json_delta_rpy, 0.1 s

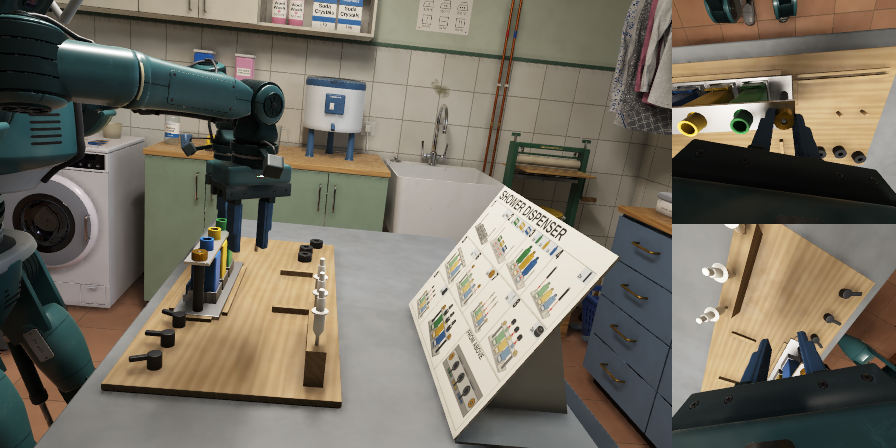R 498 -204 177, -1 0 -100, -79 -62 0, 38. L 411 116 128, 0 0 -100, 30 95 0, 25. Base. Camera 590 -981 426, 5 96 -26, 99 -2 10

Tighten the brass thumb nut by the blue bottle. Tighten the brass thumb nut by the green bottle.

{"right": {"position": {"x": 20.4, "y": -17.9, "z": 1.3}}, "left": {"grip": 0.00}}
